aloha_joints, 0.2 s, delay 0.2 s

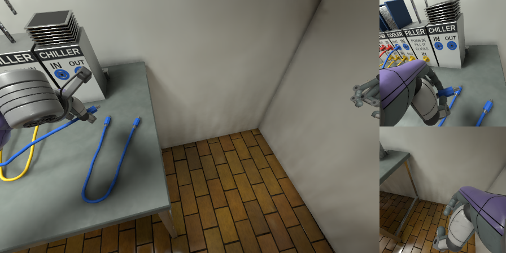R joints 84 89 -64 93 116 -65 -1, 425 -403 191, -26 42 -87, 96 17 -20, 16, tips 17 25 107, 17 68 108, 6 43 74, -10 40 66. L joints 72 68 -61 132 33 -91 117, 463 270 138, 26 -20 -94, -62 -78 0, 3, tips 18 -34 106, 19 -58 109, 7 -45 62, -10 -44 56. Torso joints 469. Base. Head 0 52. Camera 143 0 500, 62 0 -79, 0 -100 0
[1.264, 1.187, -1.072, 2.308, 0.584, -1.592, 2.034, 0.03, 0.018, -0.034, 0.106, 0.019, -0.058, 0.109, 0.007, -0.045, 0.062, -0.010, -0.044, 0.056, 1.464, 1.551, -1.115, 1.615, 2.031, -1.138, -0.024, 0.16, 0.017, 0.025, 0.107, 0.017, 0.068, 0.108, 0.006, 0.043, 0.074, -0.010, 0.040, 0.066, 0.469, 0.000, 0.000, 0.000, 0.000, 0.906]

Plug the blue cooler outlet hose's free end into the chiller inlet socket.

[1.287, 1.134, -1.045, 2.191, 0.592, -1.680, 2.091, 0.00, 0.021, -0.059, 0.089, 0.024, -0.031, 0.088, 0.007, -0.045, 0.062, -0.010, -0.043, 0.056, 1.464, 1.551, -1.115, 1.615, 2.031, -1.138, -0.024, 0.16, 0.017, 0.026, 0.106, 0.017, 0.069, 0.108, 0.006, 0.044, 0.074, -0.010, 0.040, 0.066, 0.469, 0.000, 0.000, 0.000, 0.002, 0.906]
